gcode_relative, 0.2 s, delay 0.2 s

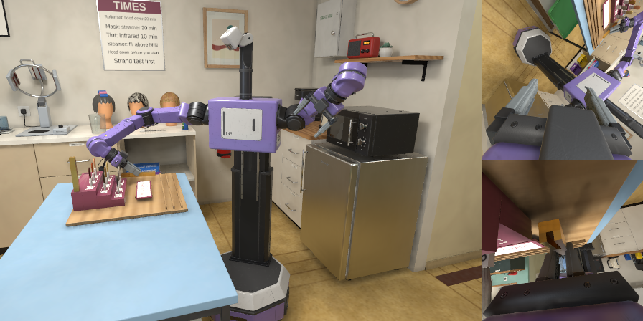R 308 -464 60, -40 65 -65, -85 -52 0, 17. L 451 324 356, -39 -58 -72, -19 -71 67, 94. Base. Camera 1515 380 516, -93 -25 -27, -27 96 1

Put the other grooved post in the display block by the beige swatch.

T1 G91 G1 X9.5 Y-26.3 Z22.3 A-8.1 B-4.7 C-8.7 S0.0
